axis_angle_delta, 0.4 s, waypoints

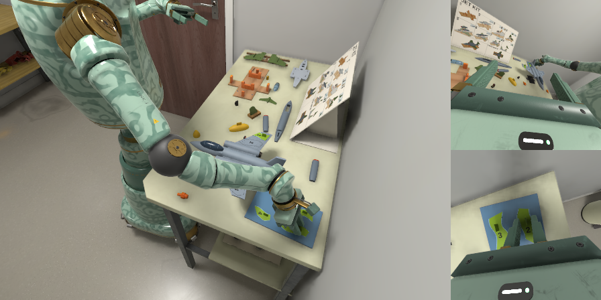R 499 -566 809, 35 -30 -89, -65 -76 0, 22. L 325 239 1128, 54 -84 -12, -77 -54 35, 110. Base. Camera 223 -838 1540, 13 65 -75, 98 -22 -2

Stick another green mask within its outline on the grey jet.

right position: 0.1 0.0 -0.2; rotation: -0.62 -0.56 0.54 0.2; gripper: 0.0
left position: 0.0 0.0 0.0
base: 0.0 0.0 0.0
